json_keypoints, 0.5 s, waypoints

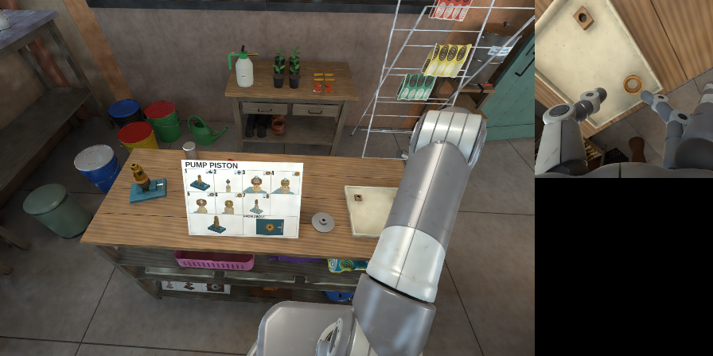R 652 -337 943, 3 6 -100, 78 -62 -1, 58, tips 0 -42 176, 30 124 157, 0 39 178, -30 125 157. Base. Head 4 50. Camera 17 161 1724, 64 5 -77, 7 -100 0
{"arm": {"points": [647.9, -344.4, 1062.5, 621.4, -313.0, 943.2, 682.5, -361.5, 942.3], "thumb": [0.0, -41.9, 175.8], "index": [30.3, 124.3, 157.2], "middle": [0.0, 39.5, 178.3], "ring": [-30.3, 124.9, 156.5]}, "base": [0.0, 0.0, 0.000], "head": [0.070, 0.874]}

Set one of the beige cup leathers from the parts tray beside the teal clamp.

{"arm": {"points": [661.7, -357.8, 1035.5, 633.0, -332.2, 915.3, 691.5, -384.0, 915.7], "thumb": [0.0, -41.5, 175.7], "index": [30.3, 125.0, 156.6], "middle": [0.0, 40.1, 177.8], "ring": [-30.3, 125.0, 156.6]}, "base": [0.1, 0.0, 0.000]}
